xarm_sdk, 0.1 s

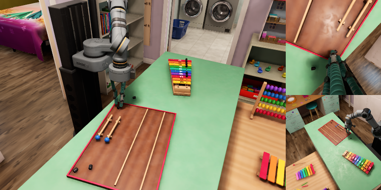R 411 -270 39, -1 -8 -100, -11 -99 8, 21. Base. Camera 877 -945 665, -36 73 -58, 89 46 2
arm.set_servo_cartesian([411.2, -270.2, 38.6, 175.6, 0.1, -6.3])
arm.set_gripper_position(140)
base.move(0.0, 0.0, 0.0)

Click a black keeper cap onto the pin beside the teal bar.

arm.set_servo_cartesian([413.5, -270.1, 28.6, 175.6, 0.0, -6.5])
